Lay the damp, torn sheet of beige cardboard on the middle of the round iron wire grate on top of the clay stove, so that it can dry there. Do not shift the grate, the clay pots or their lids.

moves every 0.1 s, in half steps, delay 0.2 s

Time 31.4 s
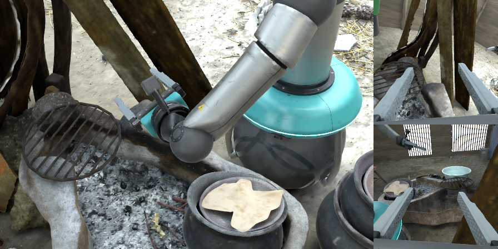C542 R506645562459513410411517543080e583605591 L471636434455519587578461549080e541576404

hold
L506504499501498498500
L511508499503494497496
L523516498505488494500
L533524498508480491494
L542530496510474488500
L551536495512470486496
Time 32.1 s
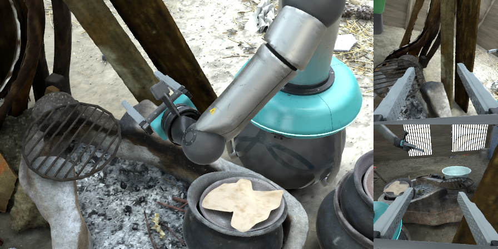C542 R506645562459513410411517543080e584605591 L476639433448518583571455554072e547577404

L554538495513470485500
L556540495513470485496
L558540493513468485500
L558540493513468485496
L558540493513468485500
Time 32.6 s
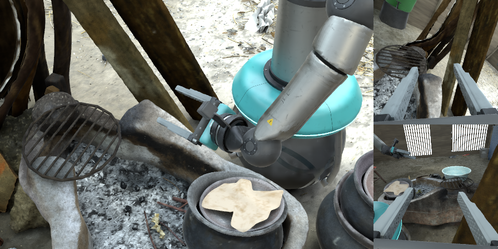C542 R506645562459513410411517543080e584605591 L491649432428518567546440565064e565580407

L558542493513468485495
L558540493513470485500
L558540493514470483496
L558540493513468485500e542508530
L560542493513468485496
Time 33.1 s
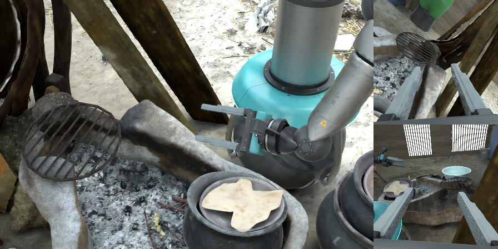C542 R506645562459513410411517543080e584605591 L506660431414522547517426566051e580584416

L558542493513470485500
L559542495513468485496
L558542493513468485500
L562544492514468483496
L560542493513470485500
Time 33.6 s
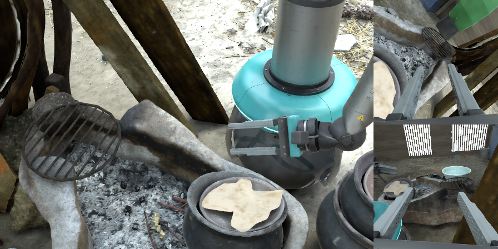C542 R506645562459513410411517543080e584604591 L522672429408531523486418556043e591587426

L562542494511470483496
L560542493513468485500
L562542492513468485496
L563542493513468485500
L563542493513468485497
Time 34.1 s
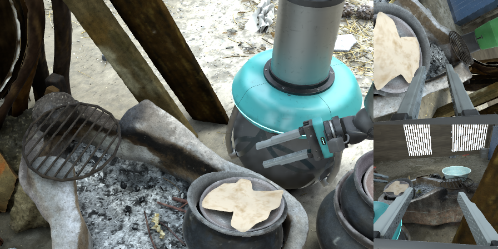C542 R506645562459513410411517543080e583604591 L540684427411545498457417535031e597590436

L559540495513470485500
L554536495510474485500
L542528496507480488500
L528520497506486492500
L514510499503492497500
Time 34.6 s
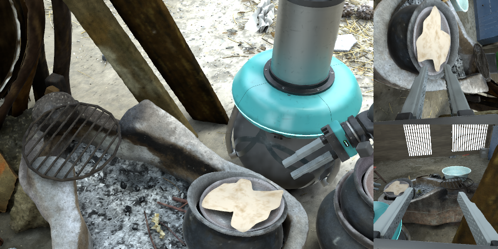C542 R506645562459513410411517543080e583604591 L554694426419557483441421515028e599592444

L506504499
hold
hold
hold
L494508495
L486518488
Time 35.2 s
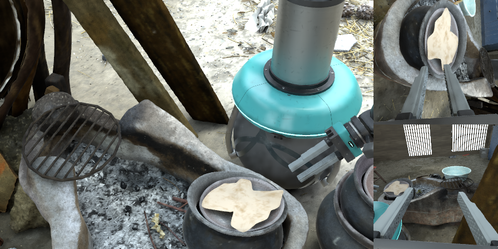C542 R506645562459513410411517543080e584604591 L556695426420557481440421513028e599593445

L476526485
L473530483
L475524487
L481518492
L484514494
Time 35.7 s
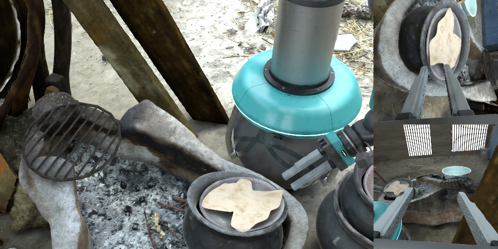C542 R506645562459513410411517543080e584604591 L550700422420557482440421513028e590600445

L485512496
L491506498
hold
hold
L501500498500498500472
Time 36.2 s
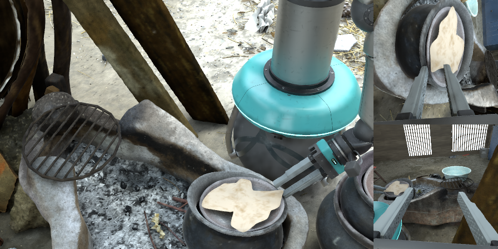C542 R506645562459513410411517543080e584604591 L547703421420557482440421513028e586603445

hold
hold
hold
hold
hold
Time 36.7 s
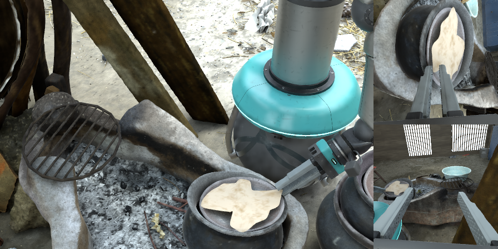C542 R506645562459513410411517543080e584604591 L547703421420557481440421513003e586603445

hold
hold
L497488503504502501500
L493470505507504504500
L491448505511504509500
L484430507514504512500
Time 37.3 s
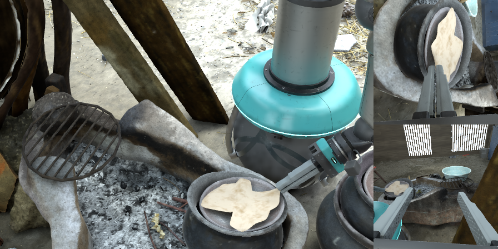C542 R506645562459513410411517543080e583604591 L546700422419557483441420511001e590599443

L478420510515506513500e543434458
L472416515517508514500
L458422522517508514500
L442432529514506512500
L424452535512506507500
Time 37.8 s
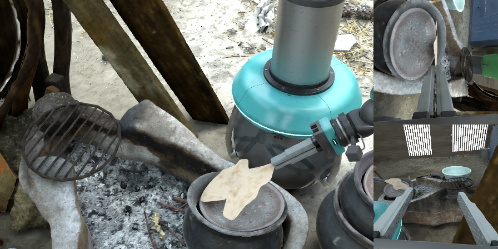C542 R506645562459513410411517543080e584605591 L540680425413549495450413502001e601583433

L410468539509506505500
L402480543507504501500
L400488545504504498500
L400492545504504498500
L402494543
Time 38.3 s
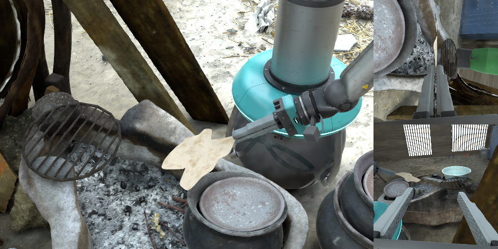C542 R506645562459513410411517543080e584605591 L513671437412548503452412498001e600583432

L403494541504502498500
L404494543504504498500
L402492543504504498500
L402492543504504498500
L403494544504504498500
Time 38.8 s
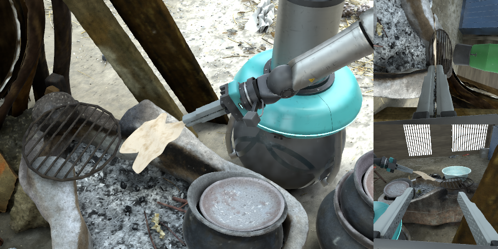C542 R506645562459513410411517543080e584605591 L489669447413548507451413496001e593596439

L403494544504504498500
L404494540504502498500e436550543
L401496537504502498500e427548544
L400502536504504498500e416542532
L402506530504504498500
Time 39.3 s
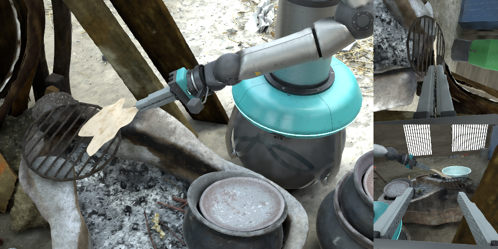C542 R506645562459513410411517543080e584605591 L462667459414549512450414495001e575610449

L408508523504502498500
L421510517503502497500
L440510510501502498500
L462506505
L483504502
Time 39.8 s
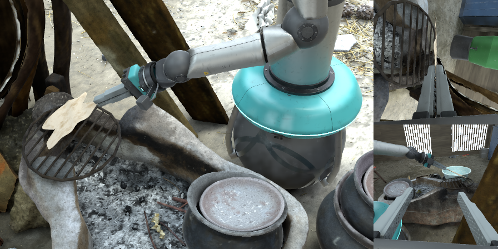C542 R506645562459513410411517543080e584605591 L439669465415550516448415494001e553615451

hold
hold
hold
hold
hold
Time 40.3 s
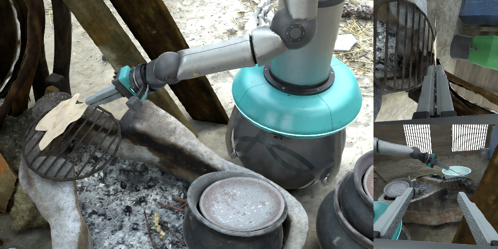C542 R506645562459513410411517543080e584605591 L436670465415550516448415494001e551615451

hold
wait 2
L504512501
L510528503
L516546506
L520560507
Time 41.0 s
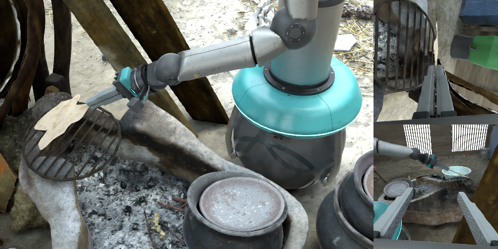C542 R506645562459513410411517543080e584605591 L438672465415550516448415494001e550615451

L522564505
L522562505
L517552504
L512542502
L507534504
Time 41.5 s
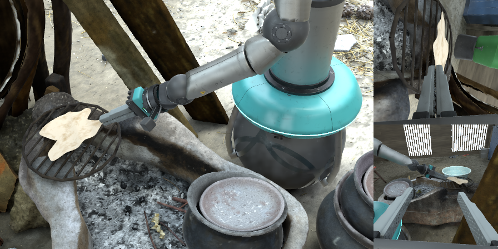C542 R506645562459513410411517543080e584605591 L443689467415550516448414494001e544614448

L505526504500500500500
L502514501
hold
hold
hold
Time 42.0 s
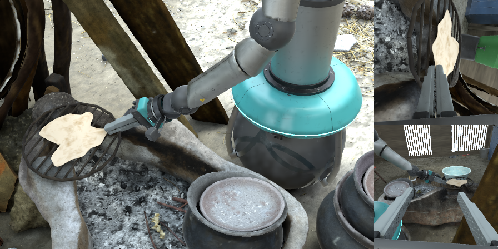C542 R506645562459513410411517543080e584605591 L444694467415550516449414494001e539614448

L500500500500500500512
hold
hold
hold
L506498499
L515490497
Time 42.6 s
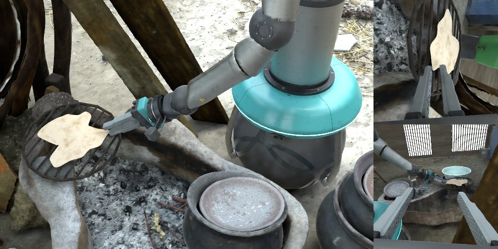C542 R506645562459513410411517543080e584605591 L444694467415550516449414494013e539614448

L529482496
L539472494
L548464493502500501514
L549454491
L555444491500500500539
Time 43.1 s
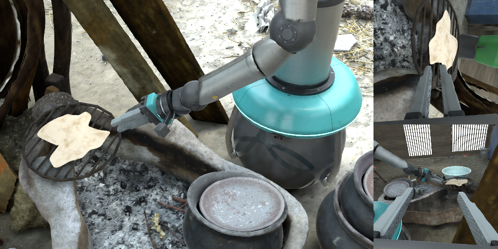C542 R506645562459513410411517543080e584605591 L452688466415550516449415494014e553614446

L559432489
L559426489499500502540
L553430490e580472507
L542446493502500501530e559476505
L528464497e538482501
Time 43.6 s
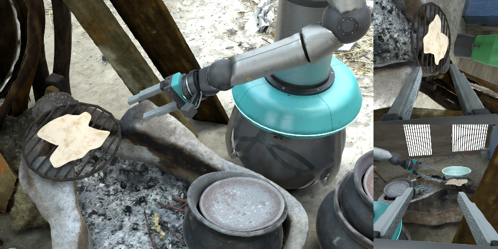C542 R506645562459513410411517543080e584605591 L468671463415550516448415494059e578608448

L515478497e521488499
Le508494499
hold
hold
hold
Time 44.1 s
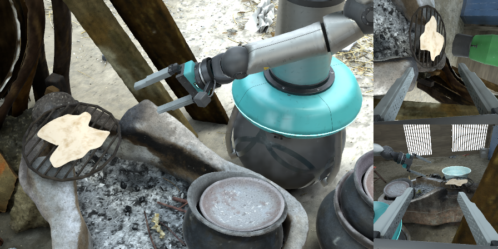C542 R506645562459513410411517543080e584604591 L472665462415550516449414493080e584605448

hold
hold
hold
hold
L502500501
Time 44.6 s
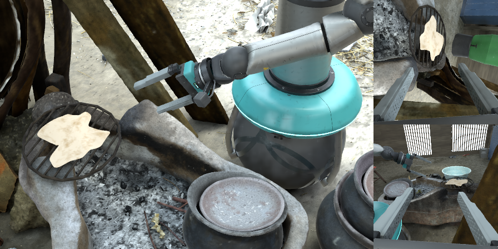C542 R506645562459513410411517543080e583604591 L472665462415550516449414493080e584605448

hold
hold
hold
hold
hold
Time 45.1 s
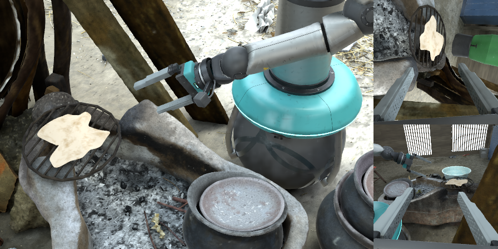C542 R506645562459513410411517543080e583604591 L472665462415550516449414493080e584605448

done
